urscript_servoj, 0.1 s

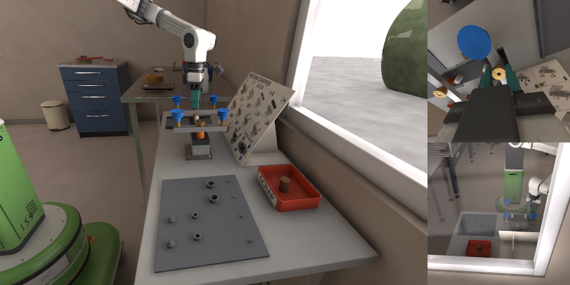R joints -81 84 115 119 -72 -71 151, 630 126 167, 0 0 -100, 23 97 0, 31. Torso joints 561. Base. Camera 564 -649 395, 16 88 -45, 99 -16 3
servoj([-1.4104, 1.4616, 2.0090, 2.0766, -1.2522, -1.2458, 2.6268])
rq_move(171)
set_torso([0.561])
set_base([0.000, 0.000, 0.0000])

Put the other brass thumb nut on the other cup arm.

servoj([-1.4108, 1.4604, 2.0104, 2.0752, -1.2509, -1.2443, 2.6302])
rq_move(138)
